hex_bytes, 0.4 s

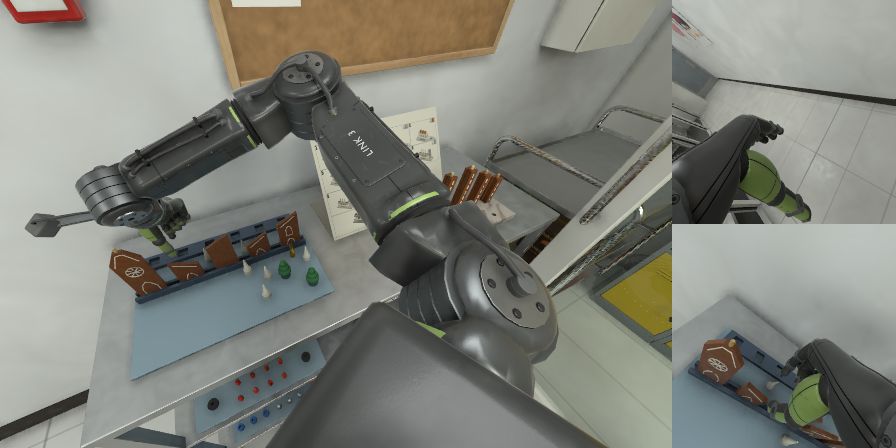R -350 412 346, 1 100 -1, -44 1 90, 23, tips 15 20 124, 15 74 125, 6 43 74, -10 40 66, -21 39 59. L -491 310 -310, -1 100 0, 99 1 -10, 96, tips 15 12 123, 21 -106 124, 4 -106 125, -13 -107 122, -28 -104 102. Base. Head -52 46. Camera 565, 0 72 70, 100 0 0

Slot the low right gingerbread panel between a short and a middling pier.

8BC7E5964800800800C1D800800800800800800800800800800800800800800800800800800800800800000800800800800800800800800800800800800800800800800800800800800
